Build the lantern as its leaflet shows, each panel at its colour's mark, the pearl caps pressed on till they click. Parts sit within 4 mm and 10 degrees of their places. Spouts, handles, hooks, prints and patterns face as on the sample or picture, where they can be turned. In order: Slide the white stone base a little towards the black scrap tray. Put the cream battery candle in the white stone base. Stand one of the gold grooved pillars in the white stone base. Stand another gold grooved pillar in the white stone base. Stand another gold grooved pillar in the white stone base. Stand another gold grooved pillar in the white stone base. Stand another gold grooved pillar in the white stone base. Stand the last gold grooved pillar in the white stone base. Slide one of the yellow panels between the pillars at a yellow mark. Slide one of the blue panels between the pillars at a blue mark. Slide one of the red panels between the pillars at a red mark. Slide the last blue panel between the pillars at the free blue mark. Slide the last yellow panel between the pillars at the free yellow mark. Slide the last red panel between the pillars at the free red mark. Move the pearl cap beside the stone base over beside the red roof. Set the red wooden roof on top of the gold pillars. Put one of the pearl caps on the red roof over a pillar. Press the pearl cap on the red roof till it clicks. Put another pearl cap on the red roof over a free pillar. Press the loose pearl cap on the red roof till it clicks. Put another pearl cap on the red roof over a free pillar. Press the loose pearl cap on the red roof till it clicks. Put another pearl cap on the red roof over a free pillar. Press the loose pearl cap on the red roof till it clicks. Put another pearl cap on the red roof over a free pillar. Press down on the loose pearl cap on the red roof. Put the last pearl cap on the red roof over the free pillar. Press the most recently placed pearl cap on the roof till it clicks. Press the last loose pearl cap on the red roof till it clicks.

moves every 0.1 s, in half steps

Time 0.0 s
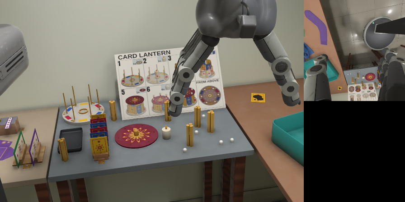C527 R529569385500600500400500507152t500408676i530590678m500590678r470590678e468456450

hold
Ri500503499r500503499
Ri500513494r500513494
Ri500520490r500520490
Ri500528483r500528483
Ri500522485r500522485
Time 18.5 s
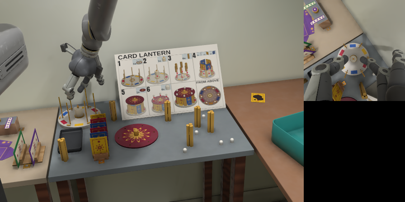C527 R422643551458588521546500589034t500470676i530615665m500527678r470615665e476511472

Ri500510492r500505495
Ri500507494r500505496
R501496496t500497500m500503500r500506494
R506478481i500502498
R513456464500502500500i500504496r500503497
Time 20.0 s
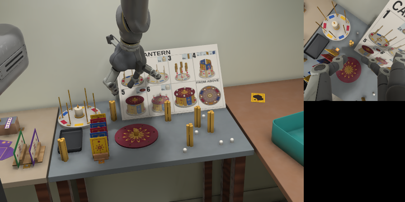C527 R470634535479592534578494563040t500467676i530619662m500530678r470625657e488491453

R625528503498518493500
R621530505498518493500i500503497e524544481
R613528508498516496500i500503497e523550483
R601528506500514497500i500503497e516548490
R574526506501510496500e510538495
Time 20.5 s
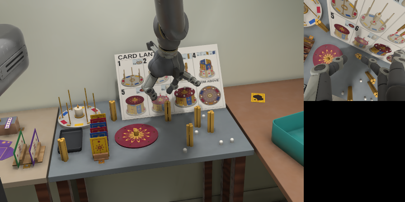C527 R501642537487593535586493551040t500467676i530616664m500530678r470625657e495503448

R544522507501506496500e504530501
R522512506500504497500e500516503
Ri500506495
hold
hold
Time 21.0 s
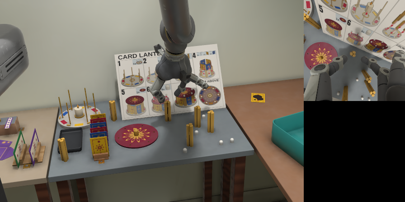C527 R505644538489593535587492549040t500467676i530618663m500530678r470625657e495508448

Ri500505496
R499502502t500504500i500506494m500496500
R495520506t500503500i500505495m500495499r500499501
R491540513i500504496m500497500r500500499
R490546515t500504499i500504496m500494499r500499501
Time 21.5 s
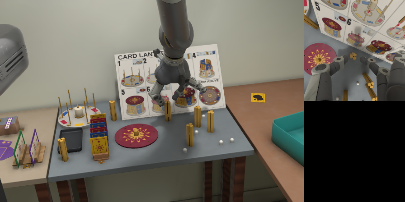C527 R504650540489593535587492549033t500470676i530619662m500526678r470624658e494512450

R491540513t500508498i500501499m500488497r500495504
R495522506t500502500i500505495m500498500r500501500
R499506502t500499501i500505496m500504501
Ri500505496m500507502
Ri500505496
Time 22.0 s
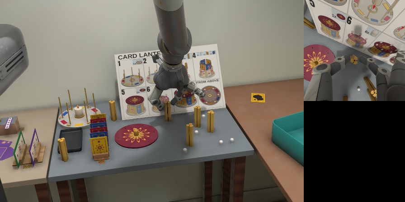C527 R503654541489593535587491549029t500473676i530622660m500525678r470624658e493517452

Rt500503500i500504496m500497500
Rt500507500m500493500
Rt500504499i500501499m500495499r500499501
Rt500502500i500503497m500498500r500501499
Rt500504500m500496500
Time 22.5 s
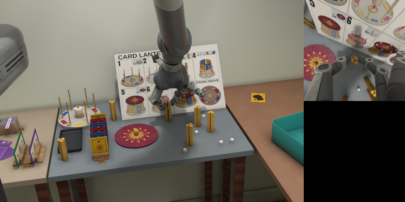C527 R503654541489593535587491549020t500477675i530621660m500520677r470624657e493517452

Rr500501499
Rt500504500m500496500
Rt500502499i500503497m500496498r500499501
Rt500507497i500500499m500488495r500493506
Rt500512495i500496503m500481492
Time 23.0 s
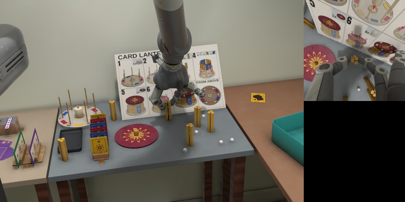C527 R503654541489593535587491549015t500479675i530618663m500517677r470621660e493517452

R500498500i500494505r500492506
R497484500t500512495i500495504m500481492r500492506
R493470502500504500500i500496503r500492506
R476464503500516500500r500492505
R454462505500528500500i500497502r500492505
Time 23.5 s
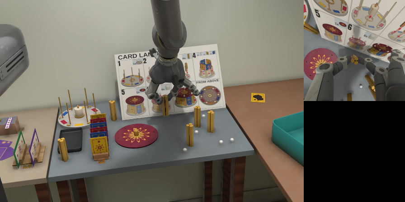C527 R499648542492593536591491542014t500480675i530610669m500517677r470609669e492510454

R434460506500538500500r500492505
R422460507498544499500r500492505
R418462508498544499500t500512496i500499501r500492505
R421464511500540500500
R426466512500538500500
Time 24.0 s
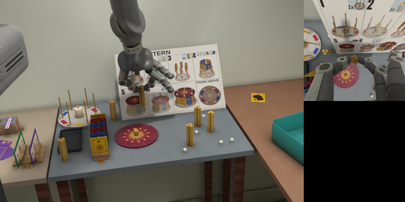C527 R479637544506593537600492504014t500480675i530607671m500517677r470599675e466486473

R426468515498538499500
R422470519498536499500
R419472522498534499500
R419476525498534499500
R420478528498534499500
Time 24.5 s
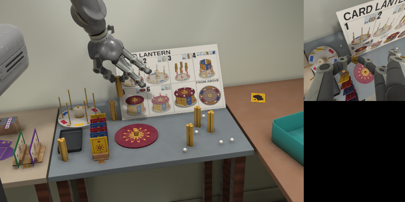C527 R458630549518593532595492470014t500480675i530606672m500517677r470598675e430477486

R419480532498534499500
R416482538498538499500e363516511
R415484542498542499500e373524503
R413486548498550499500e364542501
R408490550498548499500
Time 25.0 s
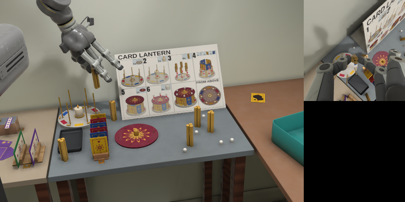C527 R436625560529593522576491436014t500480675i530606672m500517677r470598676e394482488

R423498542500540500500
R450506530501528498500
R473508516501516498500
R488506508500506500500
hold
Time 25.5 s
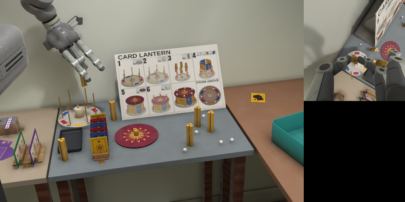C527 R425626566533593516563491422014t500480675i530606672m500517677r470598676e379493487

hold
hold
hold
R501502498502500501500
R501504498503502505500
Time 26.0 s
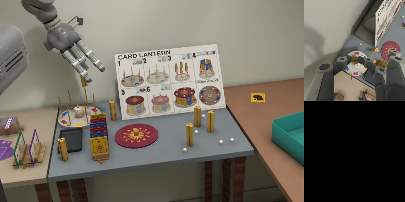C527 R426626565532593517563492422014t500480675i530606672m500517677r470598676e379492488

R503506500503504505500
R503510500
R500514500502500501500
R500516500
R500528500
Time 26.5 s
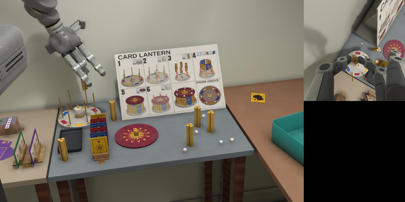C527 R426630565530594518562495421014t500480675i530606672m500517677r470598676e381493488

R500544500
R500560500
R500568500
R500560500
R500544500
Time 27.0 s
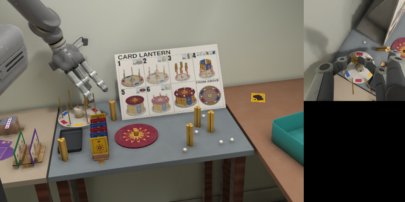C527 R426646565530594517562495421014t500480675i530606672m500517677r470598676e382506491

R498530499
R498524499
R500512500
hold
hold
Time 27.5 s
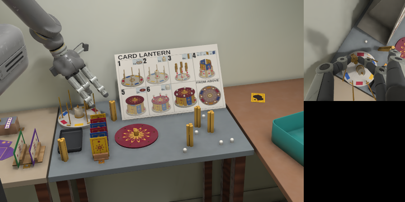C527 R426650565530594518562495421014t500480675i530606672m500517677r470598676e382511492

hold
Rt500506498i500501499m500491497
Rt500499500i500501500m500499500
Rt500498500m500501500
Rt500497500i500501499m500502500
Rt500497500m500503500
R500496500t500492500i500505497m500509500r500508496
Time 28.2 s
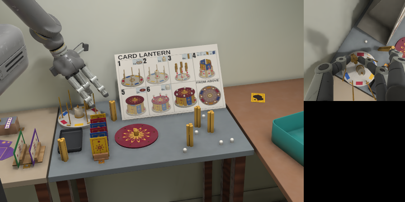C527 R426650565530594518562495422020t500477676i530606672m500520678r470598676e382511492

R500476500t500491500i500512492m500510500r500515491
R503454500i500512491r500514491
R511448494499500502500i500507494r500511492
R524458484497500503500t500498500i500505496r500511491
R552468468496502505500i500506495m500501500r500511491
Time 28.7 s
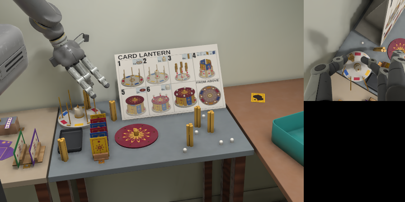C527 R428640564529594517562495422038t500468676i530614666m500530678r470616664e384501491

R579474449496502507500i500506495e578438505
R595482437494500510500i500505496r500505496e607440506
R605488432494500510500i500505496e616450501
R604494429494502510500i500505496
R604498429494500510500i500505495
